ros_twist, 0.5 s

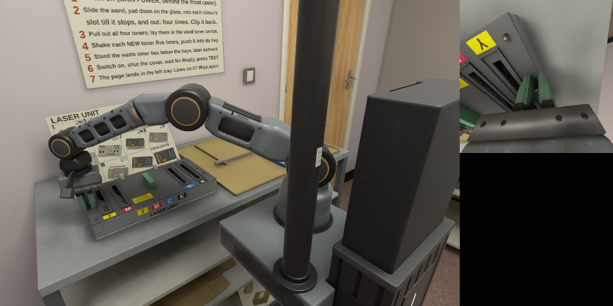R 452 465 72, 0 0 -100, 22 98 0, 12. Base. Camera -308 491 495, 75 -52 -40, -59 -81 -4

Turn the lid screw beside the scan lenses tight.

twist: {linear: {x: 0.001, y: -0.004, z: 0.001}, angular: {x: 0.00, y: 0.00, z: 0.29}}
gripper: {position: 0.000}
cmd_vel: {linear: {x: 0.000, y: 0.000}, angular: {z: 0.000}}
